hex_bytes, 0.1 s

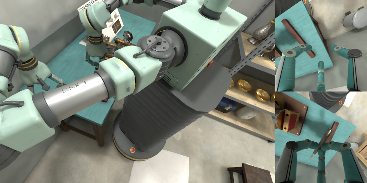R -103 522 476, 3 100 -1, -41 0 -91, 5, tips 0 -16 132, 6 5 132, -5 5 133. L -282 522 304, 6 100 -2, -26 0 -97, 60, tips 0 38 146, 33 -19 147, -33 -19 147. Base. Camera 1522, 15 83 54, 98 -18 0

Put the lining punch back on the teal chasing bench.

8017F78DF8048037E2FFF800800800800800800800800800800800800800800800942800800800800800800800800800800800800
